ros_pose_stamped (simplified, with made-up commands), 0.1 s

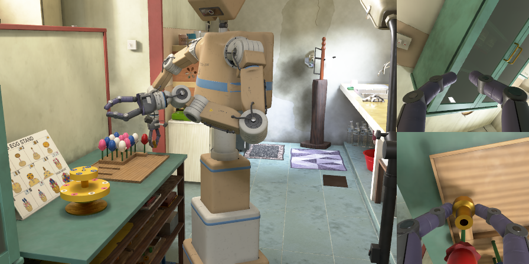R 203 -630 87, 1 0 -100, 68 74 1, 25, tips 0 -20 146, 0 21 146. L 517 327 467, 99 4 -13, -10 85 -52, 16, tips 0 16 146, 0 -16 147. Base. Camera 615 1628 691, -28 -93 -23, -96 29 -1
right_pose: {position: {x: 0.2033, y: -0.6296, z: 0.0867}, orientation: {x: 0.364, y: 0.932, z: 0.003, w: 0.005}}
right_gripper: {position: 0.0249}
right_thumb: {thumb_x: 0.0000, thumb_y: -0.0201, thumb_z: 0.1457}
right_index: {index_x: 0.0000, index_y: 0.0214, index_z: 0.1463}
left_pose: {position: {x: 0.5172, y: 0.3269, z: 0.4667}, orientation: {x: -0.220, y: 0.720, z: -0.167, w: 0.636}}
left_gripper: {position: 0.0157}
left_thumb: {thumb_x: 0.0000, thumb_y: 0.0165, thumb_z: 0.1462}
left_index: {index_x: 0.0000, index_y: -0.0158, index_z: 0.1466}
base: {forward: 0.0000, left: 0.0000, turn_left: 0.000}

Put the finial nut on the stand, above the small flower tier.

right_pose: {position: {x: 0.2050, y: -0.6275, z: 0.1180}, orientation: {x: 0.243, y: 0.970, z: 0.008, w: 0.002}}
right_gripper: {position: 0.0103}
right_thumb: {thumb_x: 0.0000, thumb_y: -0.0103, thumb_z: 0.1425}
right_index: {index_x: 0.0000, index_y: 0.0065, index_z: 0.1418}
left_pose: {position: {x: 0.5173, y: 0.3271, z: 0.4666}, orientation: {x: -0.220, y: 0.721, z: -0.167, w: 0.636}}
left_thumb: {thumb_x: 0.0000, thumb_y: 0.0166, thumb_z: 0.1462}
left_index: {index_x: 0.0000, index_y: -0.0159, index_z: 0.1465}
base: {forward: -0.0001, left: -0.0002, turn_left: 0.000}
